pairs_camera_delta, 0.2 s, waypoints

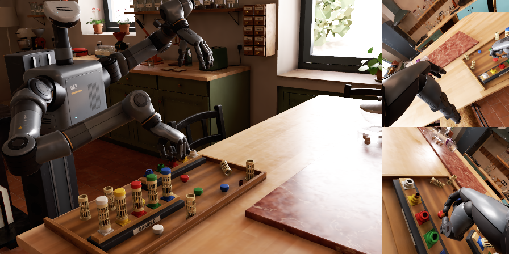R -50 109 1242, 5 95 30, 98 1 -18, 1, tips 17 32 108, 25 56 109, 6 44 71, -13 41 63. L 6 -234 1458, 5 95 30, -80 -14 58, 96, tips 17 13 122, 29 -106 123, 6 -107 125, -18 -107 121. Camera 549, -4 -95 -30

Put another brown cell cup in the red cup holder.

R: position x=-7 y=-12 z=+30 rotation rx=-0.1 ry=-7.5 rz=-2.2 grip=-1 thumb thumb_x=+1 thumb_y=+2 thumb_z=-1 index index_x=+0 index_y=-2 index_z=-1 middle middle_x=+0 middle_y=+0 middle_z=+0 ring ring_x=+0 ring_y=+0 ring_z=+0 | L: position x=+0 y=+0 z=+0
